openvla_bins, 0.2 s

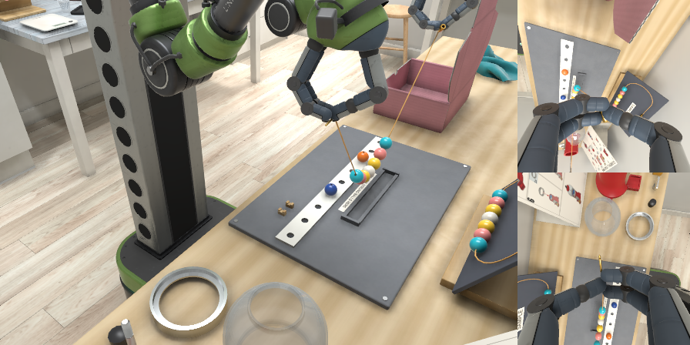R 89 -65 520, -10 92 37, -92 -23 31, 0, tips 0 -6 129, 12 5 130, -12 5 130. L 349 -272 805, 6 98 19, 89 3 -45, 0, tips 0 7 129, 12 -3 128, -12 -9 131. Base. Camera 523, 0 -81 -59

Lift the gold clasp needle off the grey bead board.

128 133 132 128 128 128 0 128 128 128 128 128 128 128 128 128 127 133 131 128 128 128 0 128 128 128 128 128 128 128 128 128 128 128 128
